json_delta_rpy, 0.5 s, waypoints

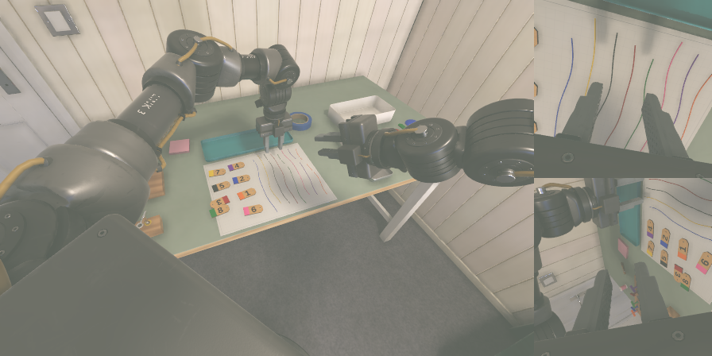R 514 151 263, 27 83 -50, -16 -47 -87, 24. L 645 358 68, 0 0 -100, 81 -59 0, 41. Camera 116 43 588, 56 36 -74, 54 -84 0

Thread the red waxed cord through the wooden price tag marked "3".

{"right": {"position": {"x": 0.1, "y": -0.1, "z": -0.1}}, "left": {"position": {"x": -9.0, "y": -30.1, "z": -52.9}, "rotation": {"roll": 0.0, "pitch": 0.0, "yaw": -0.5}, "grip": 0.11}}
